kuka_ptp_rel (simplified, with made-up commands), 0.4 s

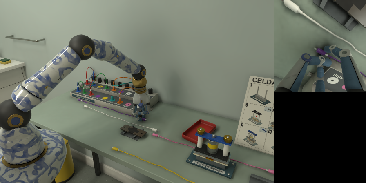R joints 24 50 7 79 -12 51 -102, 587 -201 16, 0 -7 -100, -2 100 -7, 24, tips 0 22 119, 17 10 146, -17 9 146. Torso joints 537. Base. Camera -262 -752 626, 75 52 -41, 55 -83 -5

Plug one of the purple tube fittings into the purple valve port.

PTP_REL {A1 0.01, A2 0.03, A3 -0.01, A4 -0.06, A5 0.02, A6 0.03, A7 -0.03}
GRIP(0.4)
SET_index({index_x -12.9, index_y -8.0, index_z -2.0})
SET_middle({middle_x 13.0, middle_y -7.1, middle_z -1.8})
